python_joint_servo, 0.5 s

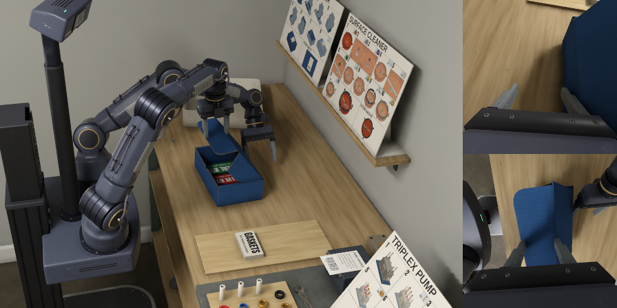R joints -35 36 7 70 -21 86 -48, 455 32 1076, 5 1 -100, 100 5 5, 59. L joints -12 57 -21 56 34 70 -99, 638 74 907, 4 -57 -82, -100 -6 -1, 88. Torso joints 461. Base. Camera -1 -1622 2102, 25 80 -54, 96 -27 4
right.servo_j([-0.613, 0.620, 0.129, 1.230, -0.364, 1.495, -0.844])
right.gripper.move(0.059)
left.servo_j([-0.213, 1.000, -0.366, 0.977, 0.600, 1.216, -1.727])
left.gripper.move(0.088)
torso.move(0.461)
base.move(0.000, 0.000, 0.000)

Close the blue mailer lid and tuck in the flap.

right.servo_j([-0.673, 0.537, 0.071, 1.579, -0.551, 1.085, -0.667])
right.gripper.move(0.061)
left.servo_j([-0.214, 0.995, -0.364, 0.985, 0.604, 1.217, -1.726])
left.gripper.move(0.090)
